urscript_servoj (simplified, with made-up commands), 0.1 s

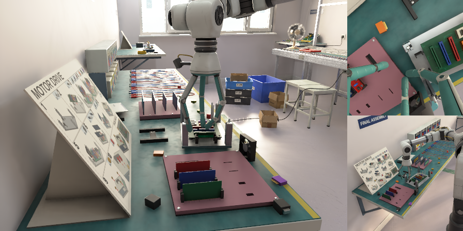R joints 76 59 -87 100 -99 81 24, 487 -254 88, 1 2 -100, -96 -29 -1, 30, tips 0 -47 200, 7 4 199, -7 4 199. Torso joints 421. Base. Camera 762 423 361, -25 -91 -32, -96 27 -1
servoj([1.3257, 1.0267, -1.5157, 1.7461, -1.7229, 1.4128, 0.4264])
rq_move(212)
set_thumb([0.000, -0.047, 0.200])
set_index([0.007, 0.004, 0.199])
set_middle([-0.007, 0.004, 0.199])
set_torso([0.421])
set_base([0.000, 0.000, 0.0000])

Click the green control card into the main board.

servoj([1.3285, 0.8607, -1.4857, 1.6742, -1.7299, 1.4453, 1.1245])
rq_move(211)
set_index([0.008, 0.003, 0.199])
set_base([0.000, 0.000, -0.0001])
